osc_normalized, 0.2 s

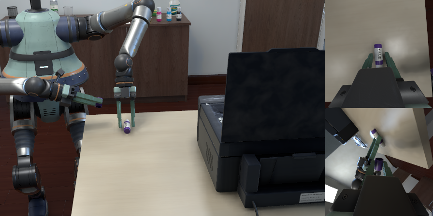R 475 174 99, 0 93 -38, -73 -26 -64, 24. L 529 269 22, 41 -7 -91, -18 -98 -1, 36. Camera 1829 7 680, -87 27 -41, 29 96 0

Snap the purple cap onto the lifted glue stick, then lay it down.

[-0.006, 0.002, 0.002, -0.001, -0.009, 0.012, 1.00, 0.002, -0.005, -0.005, -0.004, -0.009, 0.000, 0.11]
